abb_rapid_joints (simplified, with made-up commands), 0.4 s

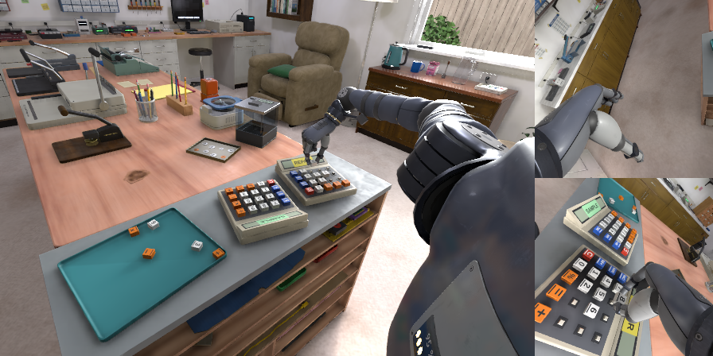R joints 109 111 -113 60 125 -80 -90, 235 -715 75, 0 0 -100, 83 56 0, 7, tips 15 31 125, 15 61 125, 7 45 62, -10 43 56, -22 42 51. L joints 88 51 -61 120 68 -99 61, 503 197 294, 0 0 -100, -100 0 0, 96, tips 15 12 123, 21 -106 124, 4 -106 125, -13 -107 122, -28 -104 102. Torso joints 616. Base. Camera 255 123 534, 13 -83 -55, -98 -19 6
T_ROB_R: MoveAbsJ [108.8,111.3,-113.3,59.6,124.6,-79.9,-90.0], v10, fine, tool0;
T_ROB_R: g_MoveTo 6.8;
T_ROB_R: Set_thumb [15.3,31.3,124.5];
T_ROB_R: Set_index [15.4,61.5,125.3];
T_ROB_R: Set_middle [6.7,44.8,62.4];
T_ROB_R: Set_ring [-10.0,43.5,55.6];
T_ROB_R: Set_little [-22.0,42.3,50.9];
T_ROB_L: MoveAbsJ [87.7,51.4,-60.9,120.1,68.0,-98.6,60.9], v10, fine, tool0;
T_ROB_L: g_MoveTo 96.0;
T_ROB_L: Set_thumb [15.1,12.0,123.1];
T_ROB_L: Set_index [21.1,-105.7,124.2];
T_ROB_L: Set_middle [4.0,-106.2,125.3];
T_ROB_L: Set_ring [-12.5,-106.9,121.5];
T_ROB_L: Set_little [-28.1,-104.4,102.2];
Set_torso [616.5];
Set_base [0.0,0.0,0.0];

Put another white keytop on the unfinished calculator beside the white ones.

T_ROB_R: MoveAbsJ [113.2,111.4,-119.0,55.3,129.8,-80.6,-95.7], v60, fine, tool0;
T_ROB_R: g_MoveTo 0.0;
T_ROB_R: Set_thumb [16.2,47.2,119.6];
T_ROB_R: Set_index [17.5,46.8,120.4];
T_ROB_R: Set_middle [6.7,44.8,62.3];
T_ROB_R: Set_ring [-10.1,43.7,55.4];
T_ROB_R: Set_little [-21.6,42.3,50.9];
T_ROB_L: MoveAbsJ [87.8,51.3,-60.9,120.1,68.1,-98.6,60.9], v10, fine, tool0;
Set_base [0.1,0.0,0.0];
